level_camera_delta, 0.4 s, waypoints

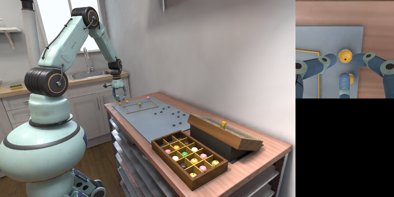R -233 370 1122, 0 100 -1, 2 1 100, 30, tips 0 -23 147, 20 12 147, -20 11 147. Base. Camera 425, -2 32 95, 100 8 0

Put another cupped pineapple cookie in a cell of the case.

R499526501501500500500t500500500i500500500m500500500
